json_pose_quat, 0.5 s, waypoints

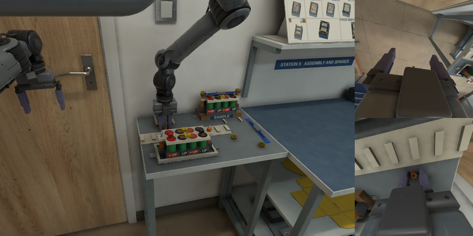R 442 -274 16, 0 0 -100, 6 100 0, 29. L 418 146 174, 0 0 -100, 0 -100 0, 94. Base. Camera -325 -77 507, 83 -27 -49, -30 -95 2
{"right": {"position": [0.442, -0.274, 0.016], "rotation": [0.002, 0.032, 0.999, -0.001], "gripper": 0.029}, "left": {"position": [0.418, 0.146, 0.174], "rotation": [0.000, -1.000, 0.000, 0.000], "gripper": 0.094}, "base": [0.000, 0.000, 0.000]}

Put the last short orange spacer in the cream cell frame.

{"right": {"position": [0.442, -0.275, 0.015], "gripper": 0.000}, "left": {"position": [0.419, 0.145, 0.174]}, "base": [0.000, -0.001, 0.000]}
